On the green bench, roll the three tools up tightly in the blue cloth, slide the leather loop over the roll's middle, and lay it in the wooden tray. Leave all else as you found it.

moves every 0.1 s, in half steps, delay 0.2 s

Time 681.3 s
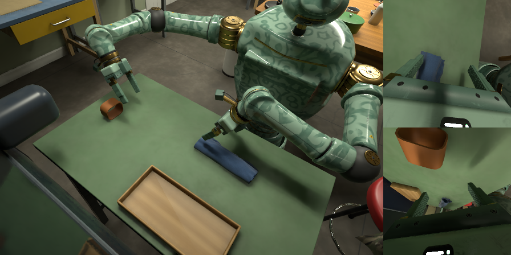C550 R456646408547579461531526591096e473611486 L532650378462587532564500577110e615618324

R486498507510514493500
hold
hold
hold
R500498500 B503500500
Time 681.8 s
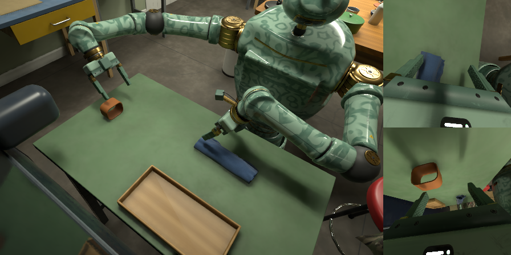C550 R445645413551576461560500580096e472610480 L532650378462587532564500577110e615618324

B507500500
B512500500
B515500500
L500500500 B517500500
B517500500
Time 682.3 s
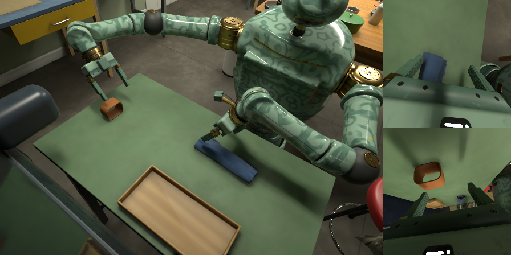C550 R443645411551577461560500580096e470610477 L531650376462587532564500577110e613618322

B516500500
B512500500
B507500500
hold
hold
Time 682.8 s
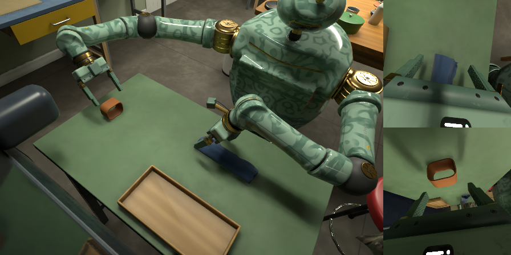C550 R438645404551577462560500580096e466610471 L525651369462587532564500577110e608618315

hold
hold
R505528497 L499524510
R510556493 L496550519
R511560495 L494558521
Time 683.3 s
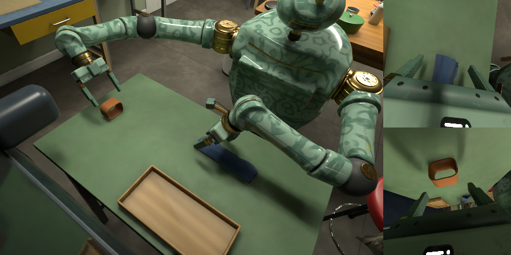C550 R438645403551577461560500580096e465610470 L525650369462587532564500577110e608618315

R508548497500500500497 L498548516
R506538498500500500497 L501538509
R505530497500500500487 L501528504500500500494
R502518499 L499514498
R502504499500500500465 L498502497500500500475
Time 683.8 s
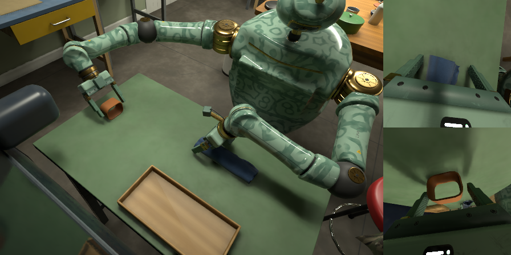C550 R440658402552577462560500580093e465615471 L524663373462587532564500577110e607626317

R501498502 L497498495
L496500493500500500472
L496500493
L497500495500500500490
L499498498498500501490
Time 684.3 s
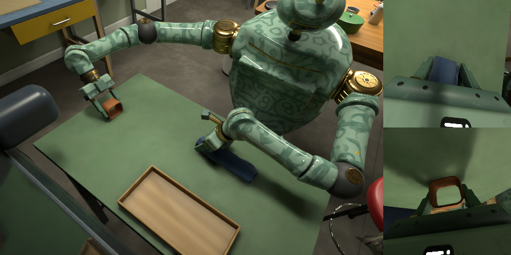C550 R440661402552577462560500580065e466616471 L523665371462587532564500577050e607626317

L500498500498500501490
L500496500500500500490
L500496500500500500490
L501494502500500500490
L501496502500500500490
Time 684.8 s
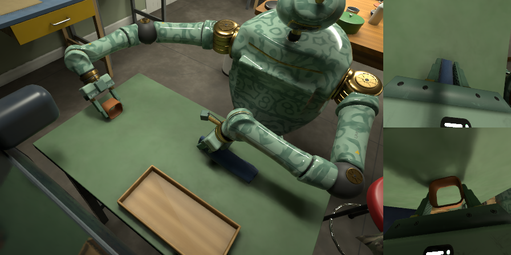C550 R440661402552577462560500580065e466616471 L523665371462587532564500577030e606626317

L501496502500500500490
L501498502500500500495
L501500502500500500495
L500500500
hold
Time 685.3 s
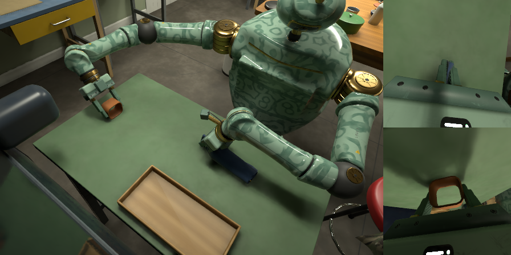C550 R440661402552577462560500580065e466616471 L523664371462587532564500577006e606626317

hold
R518472491502500503500 L501498502500500500490
R541448482504502507500
R569454478506502508500 L503498501
R589478479504502507500
R598492478504502507500
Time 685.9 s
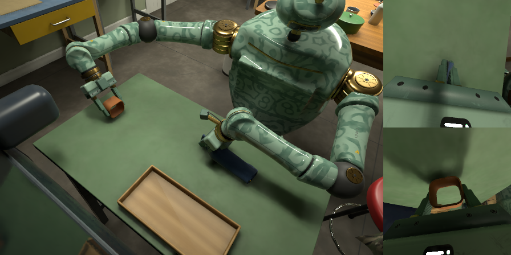C550 R444656400549579463560500580065e466614473 L523664371462587532564500577005e606626317

R601496479506502506500
R604496479506502506500 L500492500
R604496479506502506500 L500486500
R601496479504502507500 L501482502
R601496479504502507500 L501482502
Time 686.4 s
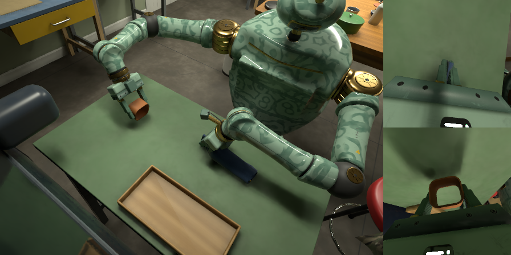C550 R469653394542584467562500578065e468614481 L523664371462587532564500577005e606625317

R601496479507502507500e492494469 L501482502
R600496477506500506500e490496456 L501482502
R594496471503500505500
R585500465502502503500
R574502460
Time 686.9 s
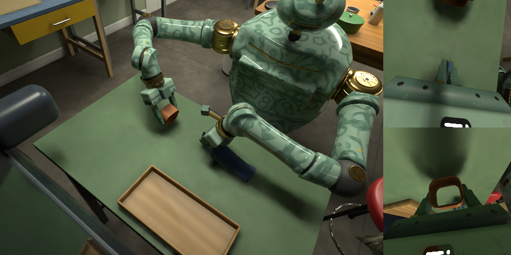C550 R496652388535589471564500577065e466613475 L523659371462587532564500577005e606623317

R562502459
R538500475 L500498500
R513498491500500500500
hold
hold
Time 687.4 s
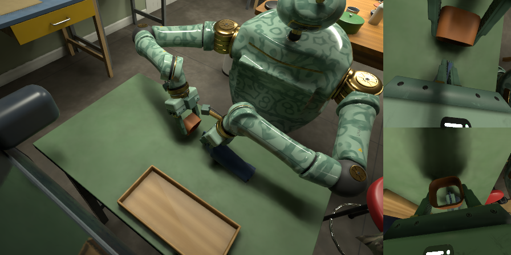C550 R513653379534590472564500577065e465616459 L523659371462587532564500577005e606623317

R513500491
R527502480
R529506476
R524510482
R515516490
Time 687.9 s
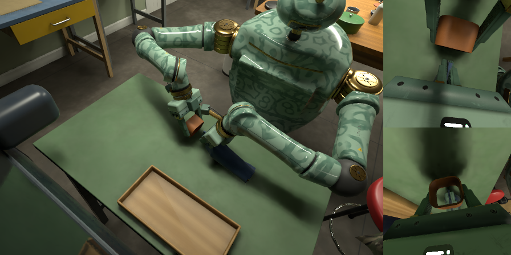C550 R516653377533590472564500577065e465616455 L523659371462587532564500577005e606623317

R508520497499498498500
R507514496492500491500
R512506492483500482500
R515502490479500476500
R515500490479500476500
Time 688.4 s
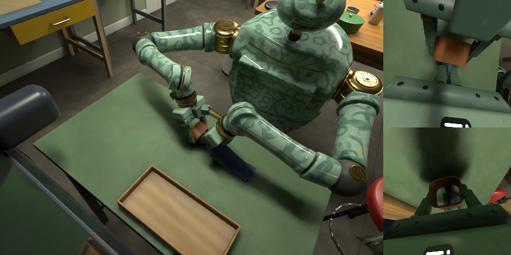C550 R520657373536588470564500577065e465619452 L523659371462587532564500577005e606623317

R510498493486500483500
R503498498
hold
hold
R503506501 L501508502
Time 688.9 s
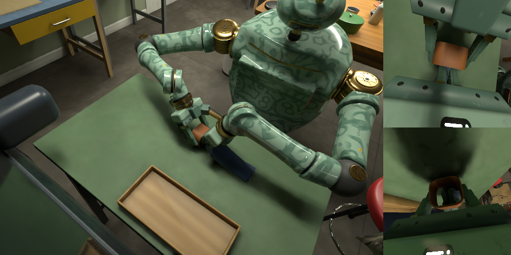C550 R522657371550576459564500577065e466626459 L523659371462587532564500577005e606623317

R503512498e499498496 L503516501
R505514497 L502520499
R502512496 L500520500500500500512
R502508499 L501514502
hold
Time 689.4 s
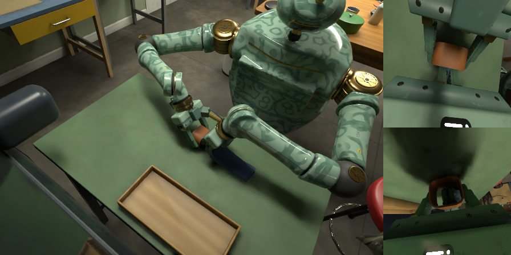C550 R523660371549577459564500577065e466626459 L523662371462587532564500577005e606624317

hold
hold
L503492498
L510480493
L518462488
L526448481500500500512
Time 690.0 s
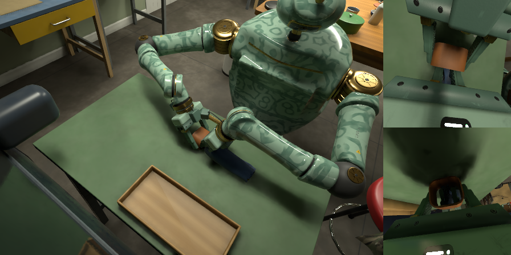C550 R523661370549577459564500577065e466626458 L523663371462587532564500577017e607625317

R504498499 L539446472
R508498497 L552454463499500498532
R512498497 L566470451496500493500
R512498497 L574488446491500489537
R512498497 L573506444486500483500
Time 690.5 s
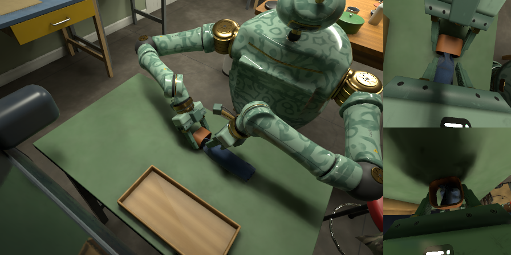C550 R523661370549577459564500577065e466626458 L531651364462587532564500577058e615618312

R511500498 L565524450484500479503
R506500498 L539546469490500485500
L517562489
L505560497
L503546501499500498474
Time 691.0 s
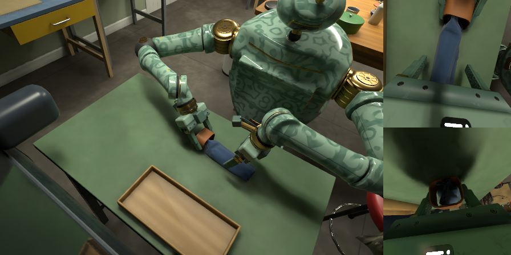C550 R526661369549577459564500577065e466627456 L548655351473594523564500577094e628613309

L503526501
L503508498498500501477
L505500497
L506500498
hold
